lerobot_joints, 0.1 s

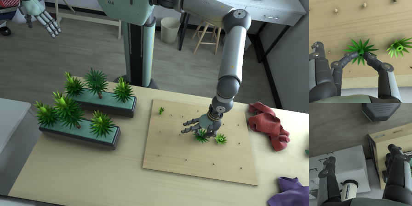R joints 154 62 -133 135 -83 30 64, 371 -318 252, 0 0 -100, 0 100 0, 126, tips 0 -75 145, 23 74 147, 0 74 147, -23 74 147. L joints 106 68 -125 74 -63 10 6, 543 584 47, 15 0 -99, 2 100 0, 10, tips 0 15 145, 23 -91 138, 0 -13 147, -23 -91 138. Torso joints 694. Base. Camera 941 411 805, -54 -11 -84, -31 95 8
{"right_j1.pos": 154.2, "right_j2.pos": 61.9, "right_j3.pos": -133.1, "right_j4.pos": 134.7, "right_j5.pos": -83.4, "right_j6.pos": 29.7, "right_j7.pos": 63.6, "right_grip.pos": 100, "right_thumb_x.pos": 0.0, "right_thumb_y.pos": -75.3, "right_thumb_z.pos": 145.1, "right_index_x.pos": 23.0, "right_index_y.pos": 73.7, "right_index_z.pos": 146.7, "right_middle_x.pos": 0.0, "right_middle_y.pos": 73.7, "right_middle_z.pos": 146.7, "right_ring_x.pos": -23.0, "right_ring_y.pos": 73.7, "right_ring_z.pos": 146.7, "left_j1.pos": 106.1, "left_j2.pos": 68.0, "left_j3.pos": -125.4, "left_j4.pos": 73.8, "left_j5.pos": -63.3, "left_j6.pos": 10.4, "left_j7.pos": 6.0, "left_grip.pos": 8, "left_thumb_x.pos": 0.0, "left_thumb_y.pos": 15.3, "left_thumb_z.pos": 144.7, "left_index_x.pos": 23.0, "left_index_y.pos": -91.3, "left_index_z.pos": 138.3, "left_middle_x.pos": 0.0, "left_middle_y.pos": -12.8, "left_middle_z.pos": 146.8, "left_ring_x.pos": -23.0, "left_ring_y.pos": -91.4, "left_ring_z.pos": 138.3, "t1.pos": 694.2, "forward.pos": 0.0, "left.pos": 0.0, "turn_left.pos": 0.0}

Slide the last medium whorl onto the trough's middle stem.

{"right_j1.pos": 154.1, "right_j2.pos": 62.0, "right_j3.pos": -133.2, "right_j4.pos": 134.6, "right_j5.pos": -83.4, "right_j6.pos": 29.7, "right_j7.pos": 63.5, "right_grip.pos": 100, "right_thumb_x.pos": 0.0, "right_thumb_y.pos": -75.3, "right_thumb_z.pos": 145.1, "right_index_x.pos": 23.0, "right_index_y.pos": 73.6, "right_index_z.pos": 146.8, "right_middle_x.pos": 0.0, "right_middle_y.pos": 73.6, "right_middle_z.pos": 146.8, "right_ring_x.pos": -23.0, "right_ring_y.pos": 73.6, "right_ring_z.pos": 146.8, "left_j1.pos": 108.4, "left_j2.pos": 67.6, "left_j3.pos": -123.6, "left_j4.pos": 77.5, "left_j5.pos": -66.7, "left_j6.pos": 8.9, "left_j7.pos": 9.3, "left_grip.pos": 0, "left_thumb_x.pos": 0.0, "left_thumb_y.pos": 7.5, "left_thumb_z.pos": 142.1, "left_index_x.pos": 23.0, "left_index_y.pos": -87.5, "left_index_z.pos": 140.6, "left_middle_x.pos": 0.0, "left_middle_y.pos": 0.5, "left_middle_z.pos": 141.6, "left_ring_x.pos": -23.0, "left_ring_y.pos": -87.4, "left_ring_z.pos": 141.1, "t1.pos": 694.3, "forward.pos": -0.1, "left.pos": -0.1, "turn_left.pos": 0.0}
